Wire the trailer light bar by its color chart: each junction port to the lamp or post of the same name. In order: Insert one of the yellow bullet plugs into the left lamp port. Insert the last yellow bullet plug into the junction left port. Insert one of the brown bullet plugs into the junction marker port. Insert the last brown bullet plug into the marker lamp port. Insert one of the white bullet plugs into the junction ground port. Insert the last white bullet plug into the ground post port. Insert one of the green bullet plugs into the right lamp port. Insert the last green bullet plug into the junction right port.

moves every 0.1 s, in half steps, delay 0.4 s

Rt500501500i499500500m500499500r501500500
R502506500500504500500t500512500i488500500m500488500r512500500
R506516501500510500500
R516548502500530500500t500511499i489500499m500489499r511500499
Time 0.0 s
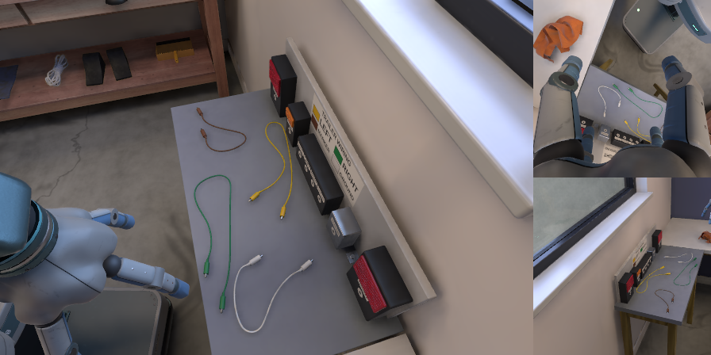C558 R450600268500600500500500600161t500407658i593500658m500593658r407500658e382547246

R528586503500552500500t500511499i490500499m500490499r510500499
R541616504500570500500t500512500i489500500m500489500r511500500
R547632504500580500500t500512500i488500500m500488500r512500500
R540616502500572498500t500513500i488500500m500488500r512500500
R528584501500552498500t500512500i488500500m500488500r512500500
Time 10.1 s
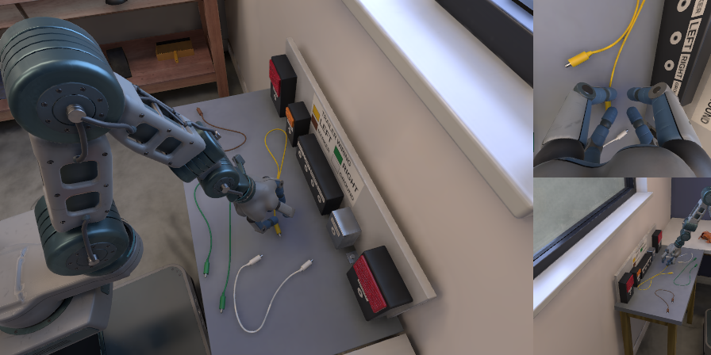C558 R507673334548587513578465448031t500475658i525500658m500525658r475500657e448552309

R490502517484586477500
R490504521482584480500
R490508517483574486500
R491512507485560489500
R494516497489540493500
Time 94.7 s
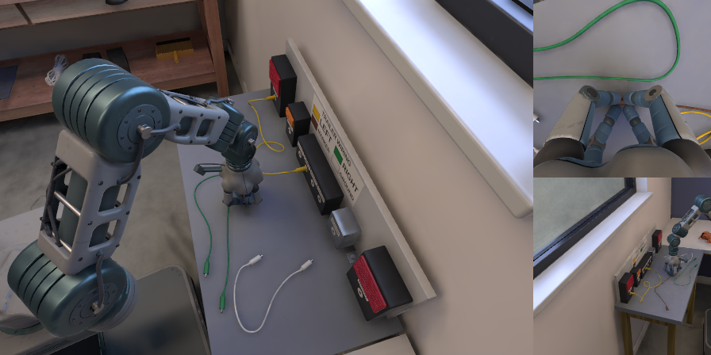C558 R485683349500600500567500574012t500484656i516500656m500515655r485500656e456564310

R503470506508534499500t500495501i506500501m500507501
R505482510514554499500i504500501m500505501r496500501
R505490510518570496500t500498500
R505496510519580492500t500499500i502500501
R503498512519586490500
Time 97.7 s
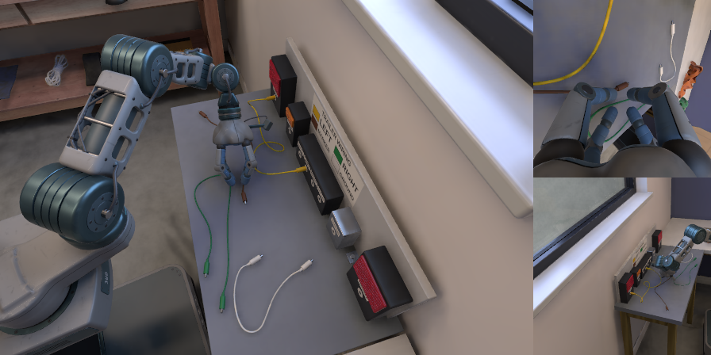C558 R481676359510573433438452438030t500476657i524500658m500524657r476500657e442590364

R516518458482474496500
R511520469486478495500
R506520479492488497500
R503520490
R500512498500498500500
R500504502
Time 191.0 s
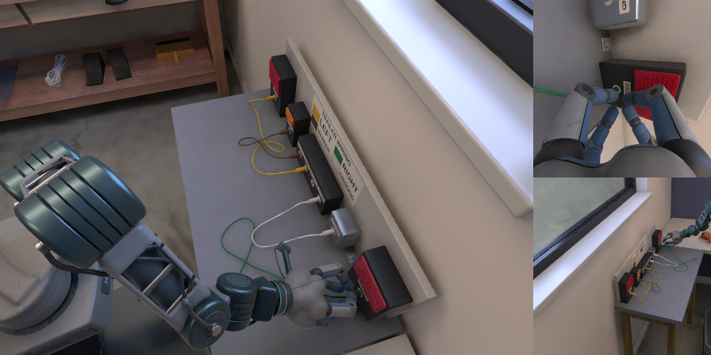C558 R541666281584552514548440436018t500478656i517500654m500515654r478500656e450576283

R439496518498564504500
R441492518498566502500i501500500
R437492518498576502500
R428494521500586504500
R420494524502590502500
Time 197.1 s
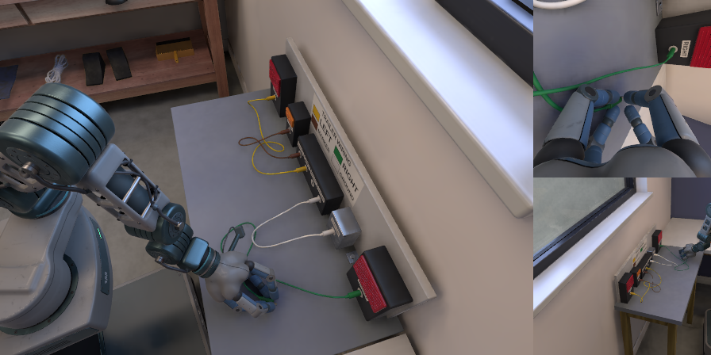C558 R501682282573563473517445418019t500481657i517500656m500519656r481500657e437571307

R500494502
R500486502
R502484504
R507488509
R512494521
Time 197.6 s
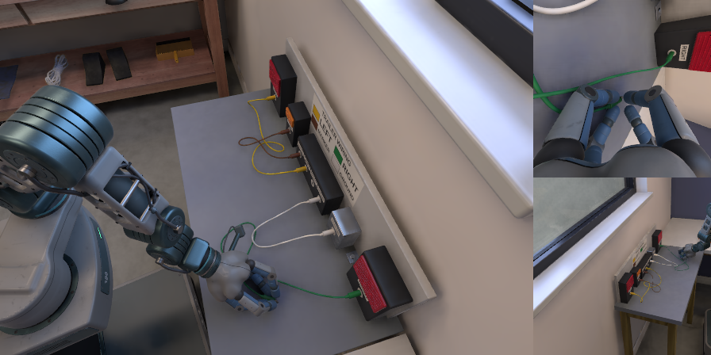C558 R502682282573563474518445418019t500481657i517500656m500519656r481500657e437571305

R515498531498502500500
R517500535
R517500535500504500500
R512500525
R508500517
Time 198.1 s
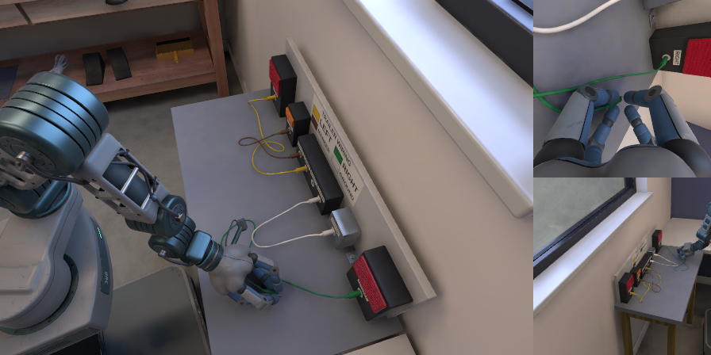C558 R504679286573563474518446418019t500480657i517500656m500519656r481500657e436569309

hold
R502502502
hold
hold
hold
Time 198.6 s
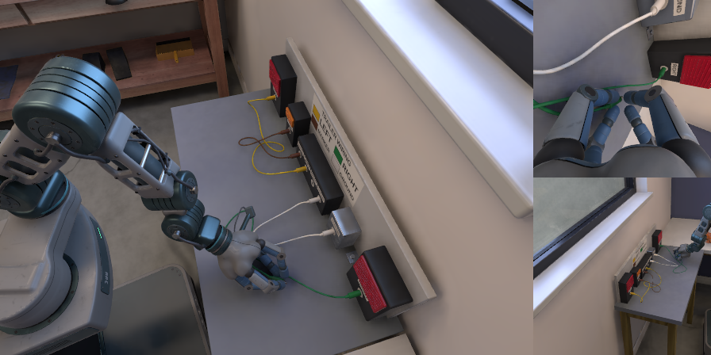C558 R507679293573563473516445418019t500480657i517500656m500519656r481500657e438570317

R500498500500490502500
R504498502500478502500
R511498505500470500500
R517496510500468498500
R521496512502470498500
R521498512502476500500
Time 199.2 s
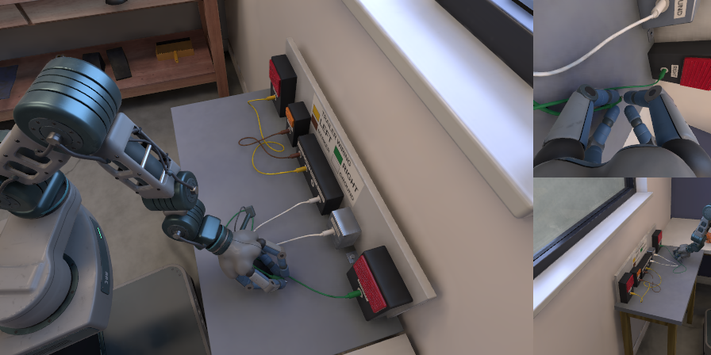C558 R507679293573563474519445418019t500480657i517500656m500519656r481500657e438570316

R517498510500484500500t500501500i499500499m500499500r502500499
R511500507500490500500
R504500504t500499501i501500501m500501501r499500501
Rt500500499i499500500m500499500r501500500
Rt500501500
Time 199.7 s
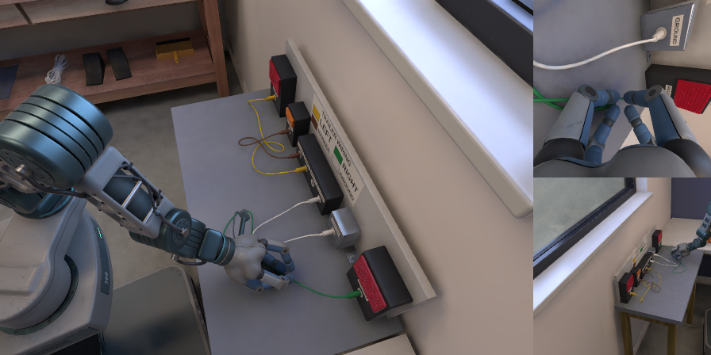C558 R512679296577563493538445426018t500481656i517500656m500519656r482500656e438570304

Rt500501500i501500500m500499500r501500500
R502500498500502500500i499500499m500499499r501500499
R510496495500512500500t500499500i502500500m500501500r499500500
R519490488500524500500t500496501i505500501m500504501r495500501
R532492477500536500500t500494501i508500502m500507502r492500502
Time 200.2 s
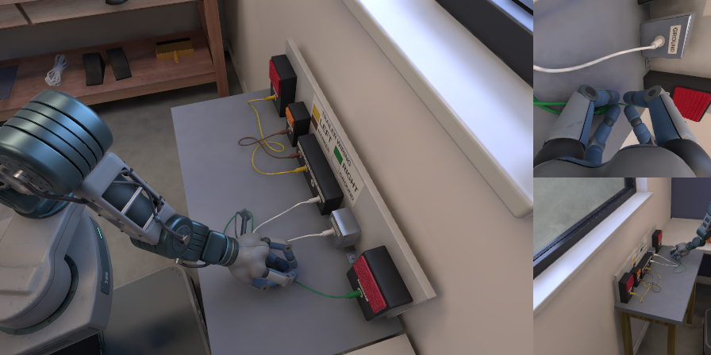C558 R513679297577563497542445427017t500482656i516500656m500518656r484500656e438570303

R545494468500546500500i507500501m500506501r493500501
R553500465500546500500t500497500
R551502467498540500500
R542508472498530500500
R530512481498520498500
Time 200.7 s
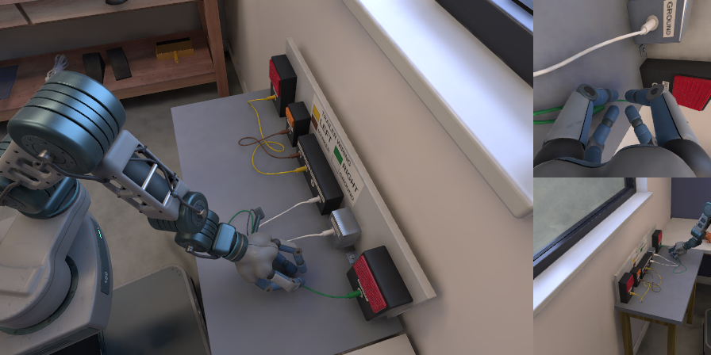C558 R518678293575564482527446420025t500478658i521500657m500522657r479500657e441569309

R517512488500512498500
R508510495500504500500
hold
R502502500
hold
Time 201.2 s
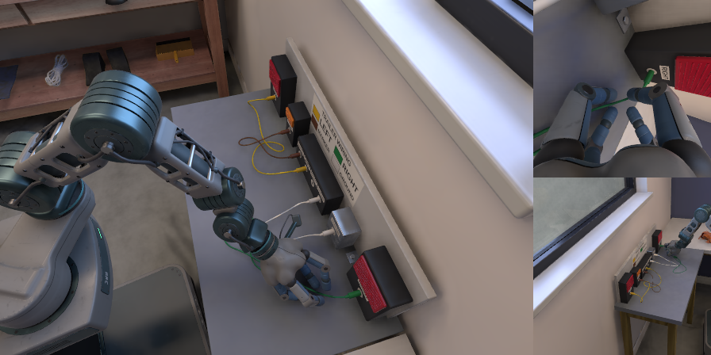C558 R529680285567563461503445416030t500476657i524500657m500524657r476500657e450576319

R500502500
hold
hold
hold
Rt500505500i496500500m500496500r505500500
hold
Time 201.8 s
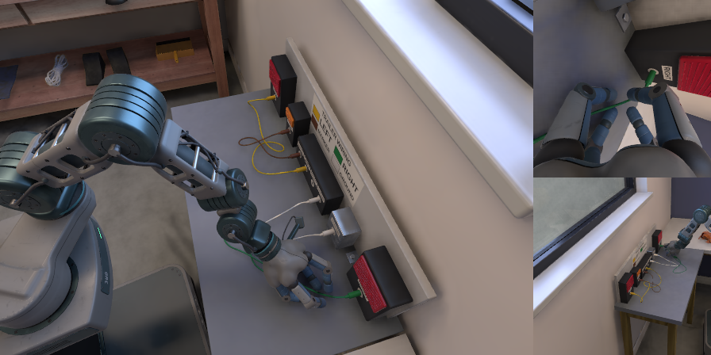C558 R530681285567563461503445416030t500476657i524500657m500524657r476500657e452578319

Rt500505500i496500500m500495500
Rt500505500i496500500m500495500r505500500
Ri496500500m500495500r504500500
Ri496500500
Rt500503499i496500499m500496499r504500499
Rt500501500i498500500m500499500r501500500
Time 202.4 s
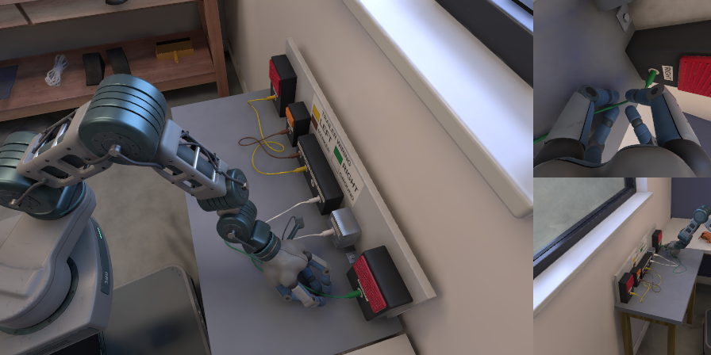C558 R530681285567563461503445416020t500481657i521500657m500520657r480500657e452578319

R500502500
Rt500499501
Rt500499500
R500502500
hold
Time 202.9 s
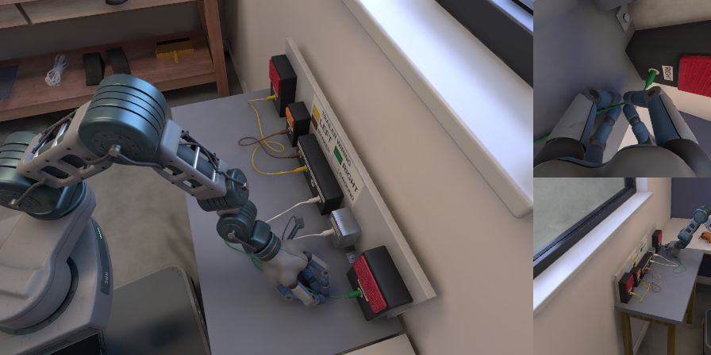C558 R530681285567563461503445416011t500485657i516500657m500515657r485500657e452578319

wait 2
R498498500
R496494500
R494486501
R490478503
R484474503
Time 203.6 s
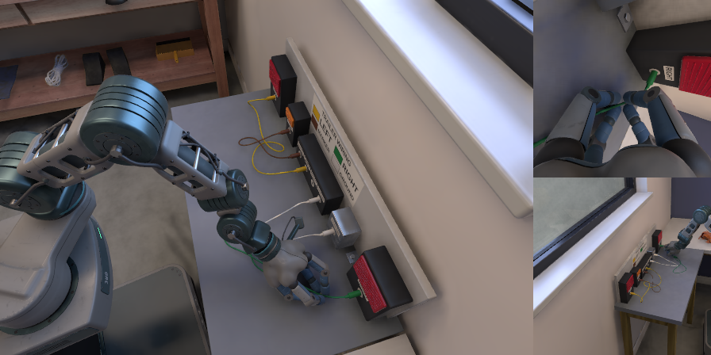C558 R530681285567563461503445416012t500484657i516500657m500515657r485500657e452578319

R478476500
R473480490e469480495
R466486483
R460492476
R455500472
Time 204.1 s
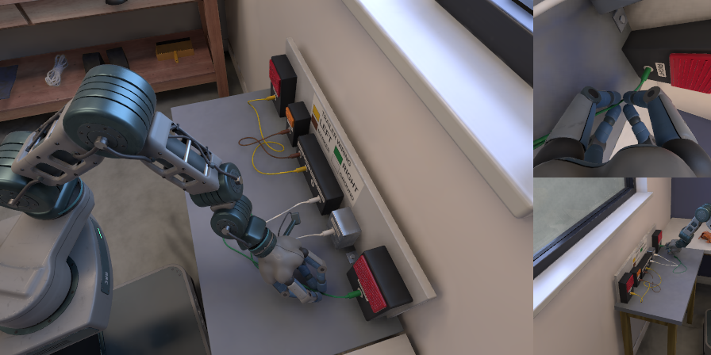C558 R527676286567563461503445416012t500484657i516500657m500515657r485500657e449575319

R453502468t500501500
R449506471
R450510477
R454516482
R463520487
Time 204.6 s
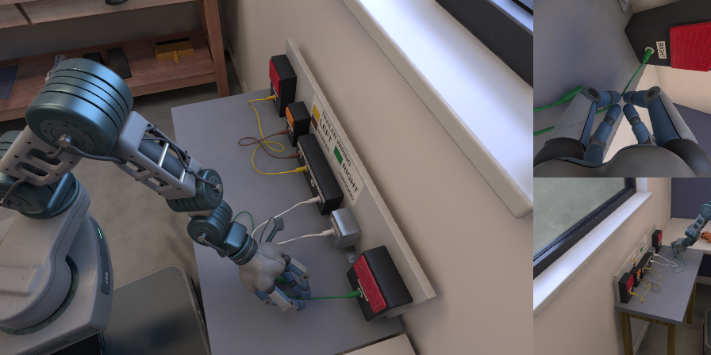C558 R516674280567563461503445416013t500484657i516500657m500515657r484500657e442570316

R473520492
R484520498
R490516499
R496508498
R498504500
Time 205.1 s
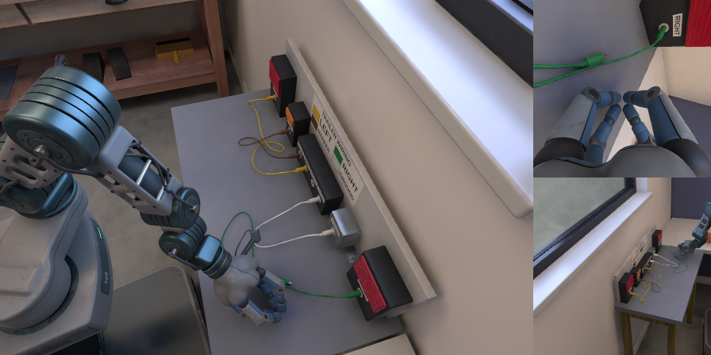C558 R504678275567563461503445416012t500485657i516500657m500515657r484500657e439569311

hold
hold
hold
R505488510500496500500t500491500i509500500m500509500r491500500
R510478521500492500500
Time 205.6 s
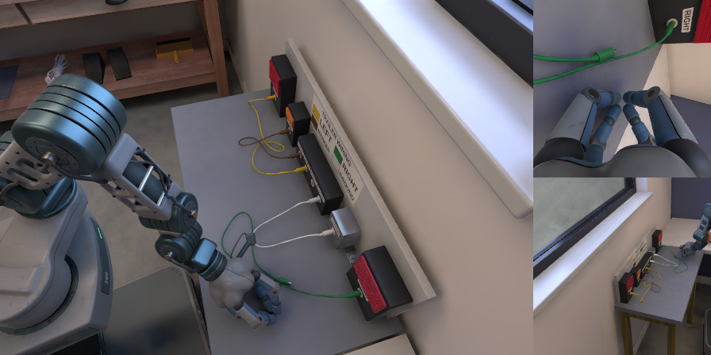C558 R502681275567563461503445416012t500485657i516500657m500515657r484500657e441571310

R513478535500488500500
R519482548500484500500
R523490554500480500500
R523500552500480500500
R518512541500484500500
R513520529500490500500e506518503
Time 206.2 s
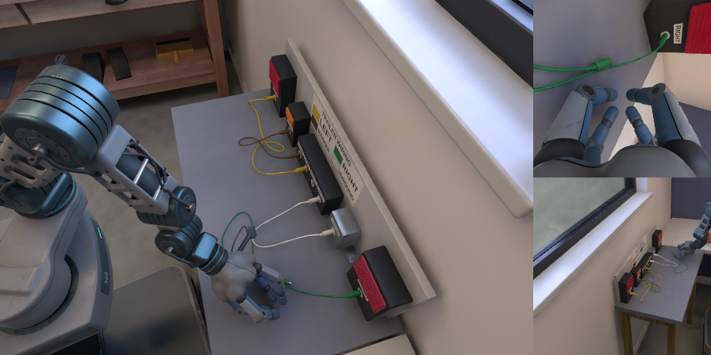C558 R504677279569563464507445417028t500476657i523500657m500523657r477500657e438568312

R508520517500494500500
R501518508
R500514502502498500500
R500510500
R500504498500500500500
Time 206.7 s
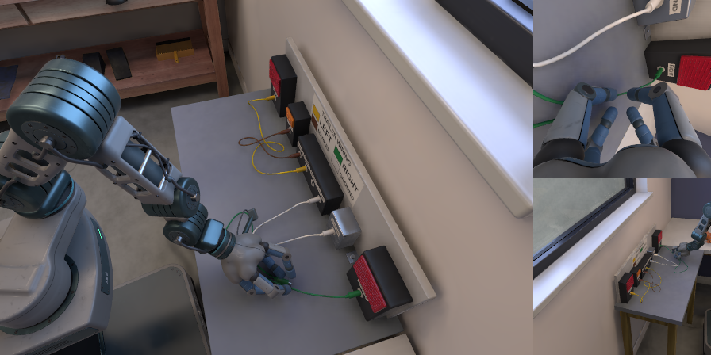C558 R510678291573563475519445419030t500476658i525500657m500524657r476500657e439569315

hold
Rt500499500
hold
Rt500504500i495500500m500495500r504500500
R498502500
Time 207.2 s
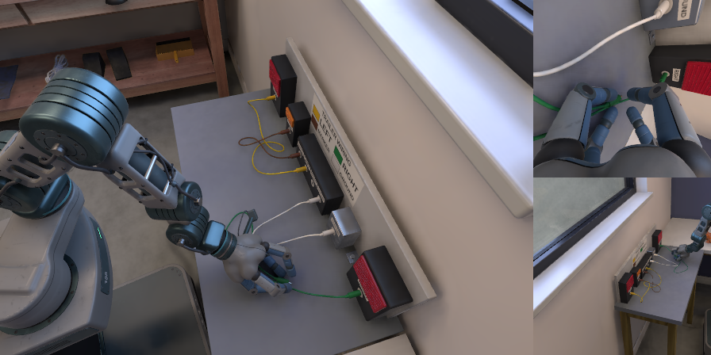C558 R510681292574563476521445419029t500476657i525500657m500524657r476500657e440572314

R496502500
R496502500t500499500
R498502500t500502499i496500498m500496498r504500498
R500502500r503500499
R500502500
R500502500i499500500m500499500
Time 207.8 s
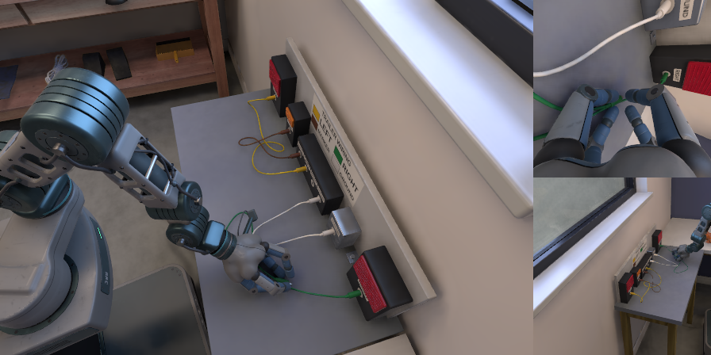C558 R510682293574563476521445419022t500480657i520500657m500520657r479500657e440572314

hold
R500496500
R500492500
R498490498500502500500
R496492498500504500500
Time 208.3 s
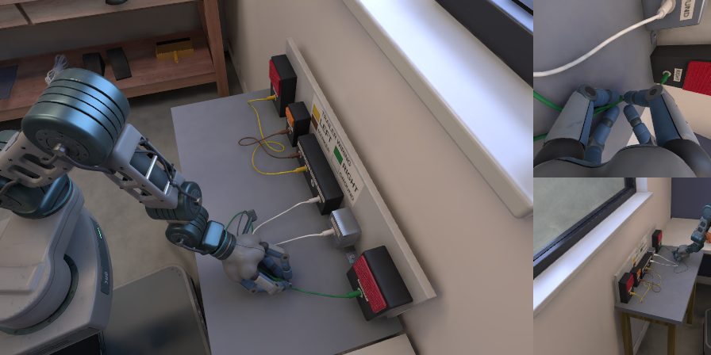C558 R509682293574563476521445419017t500481657i517500656m500517656r481500657e441572314

R494494497500506500500
R491498495500510500500
R491500495500510500500
R494500499500506500500
R498502500
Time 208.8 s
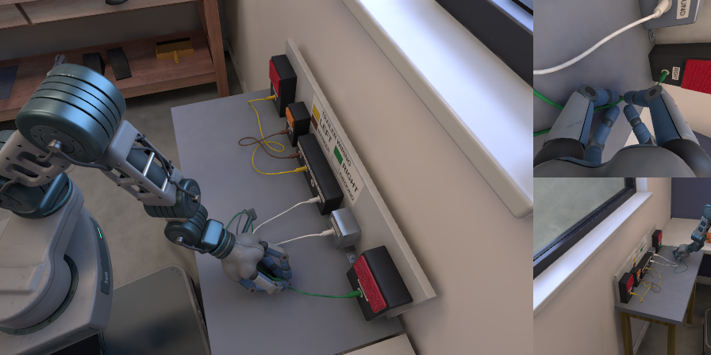C558 R509680292573563475520445419017t500481657i517500656m500517656r481500657e439571315

R498506500500502500500
R500504500
hold
hold
hold
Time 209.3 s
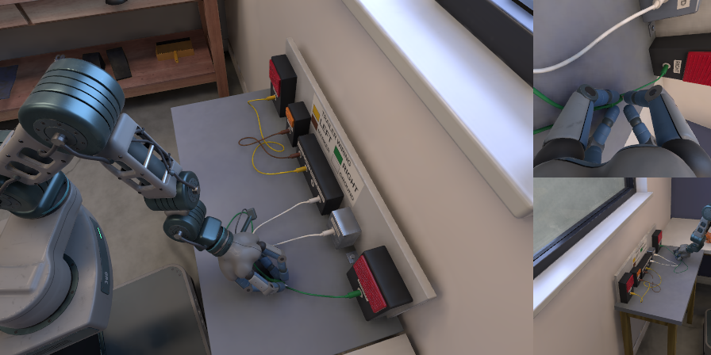C558 R507680291572563471515446417017t500481657i517500656m500517656r481500657e439571318

Rt500499500i502500500m500502500r500500499
Rt500497500i505500501m500505501r497500500
R500498500t500495501i507500502m500507502r495500501
Ri506500501m500506501r495500501
R500500500
R500500500500500498500
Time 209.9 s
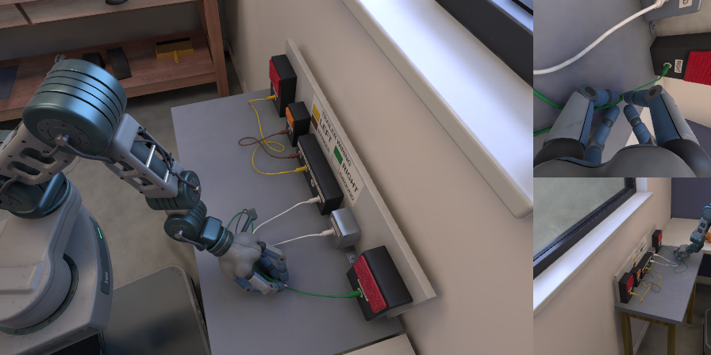C558 R507681291571563470514446417018t500480657i517500656m500517656r481500657e439572318

R500502500497500494500
R498504500495500490500
R496506500495500490500
R498504500495500490500
R498504500497500494500
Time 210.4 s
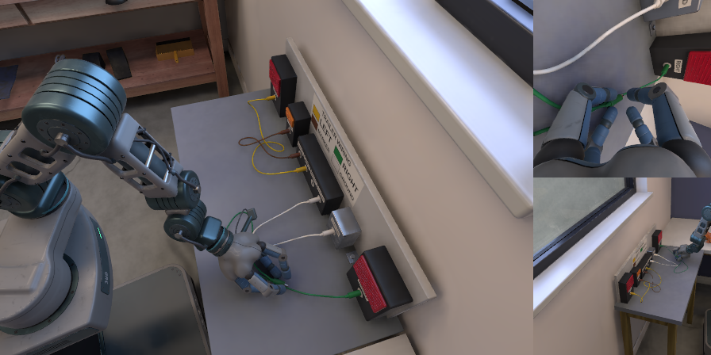C558 R507681292572563470514445417029t500476658i524500657m500524657r475500657e439572318

hold
hold
Rt500505500i495500500m500495500r504500500
R500504500
R500504502t500505500
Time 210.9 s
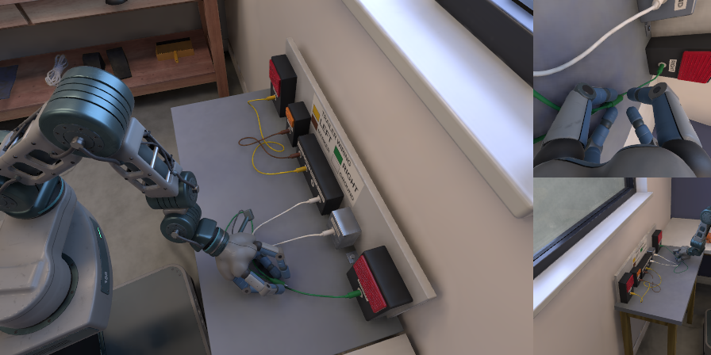C558 R506681292577556468510442419029t500476657i524500657m500524657r476500657e440576320

Rt500499500i495500500m500495500r498500501
R500502502500498500500i495500500
Rt500505497i494500497m500494497r506500497
R500504500t500511495i489500493m500489493r514500493
R500502500t500514493i484500490m500484490r519500490
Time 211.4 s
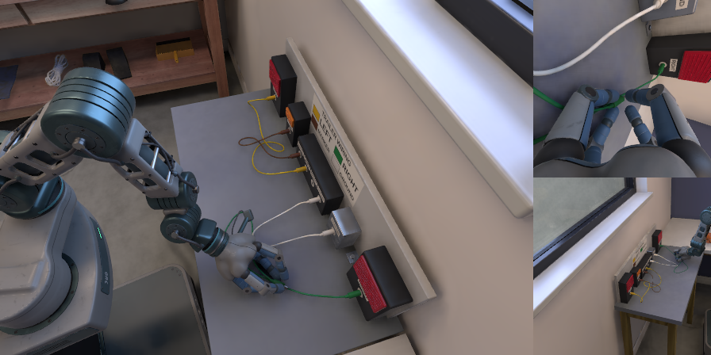C558 R506682292576556468510442419021t500480658i520500657m500520657r479500657e440577321

R500496500t500508497i493500496m500493496r512500495
R500488504t500504499i501500501m500501501r507500497
R502476518500494500500
R504464538500486498500
R506456568500474496500
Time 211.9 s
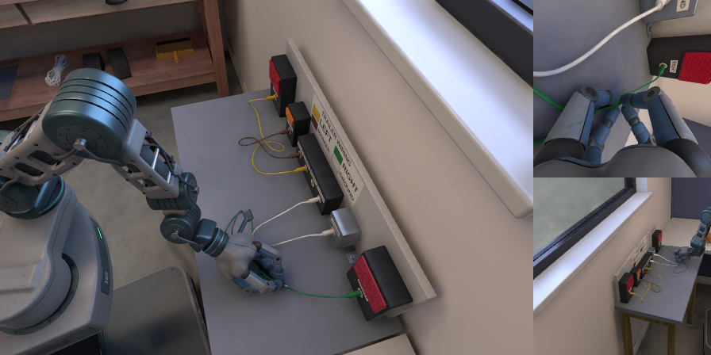C558 R506682292577556469510441420009t500483656i510500653m500510653r481500656e440577320

R509454598500462496500
R509462618500454496500t500505498i498500499m500498499r509500496
R510472630500450496500t500506497i496500498m500496498r511500495e478480500
R512484629501450494500t500508497i495500497m500494497r513500494e490496497
R514492623501452494500t500509496i493500496m500493496r515500493e504508496
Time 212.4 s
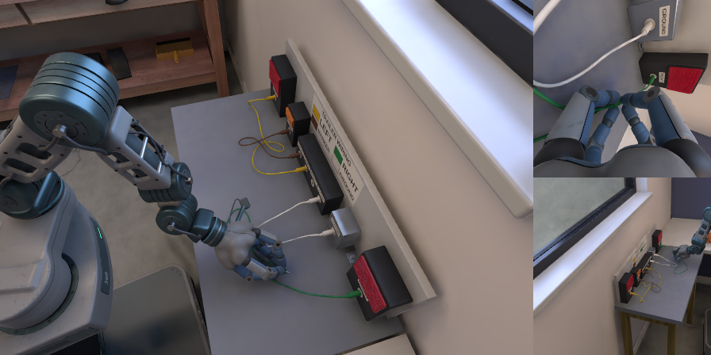C558 R507675301580555477518441421011t500482657i512500654m500512654r480500656e435570322

R519498601502462496500t500510495i492500495m500492495r517500492e514514499
R527500578502472498500t500511494i490500494m500490494r519500490e516516501
R537500551502482498500
R543500530t500510495i491500495m500491495r518501491
R540502514
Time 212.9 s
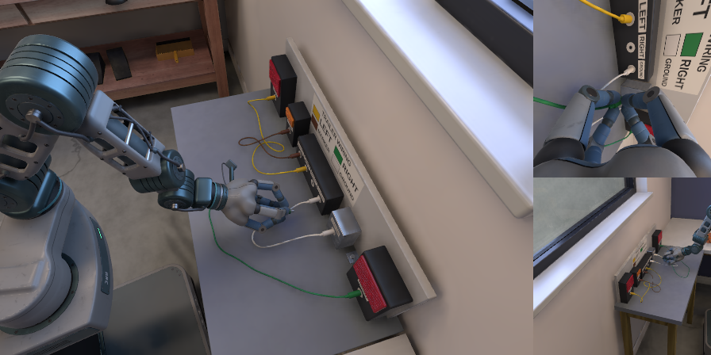C558 R510668334585551513546439435009t500483657i511500653m500510653r481500656e431567323

R529500509t500506497i497500498m500497498r512501494
R514500505t500503499i502500501m500501501r508501497
Rt500503499r508501497
Rr508501496
Ri499500500r509501496
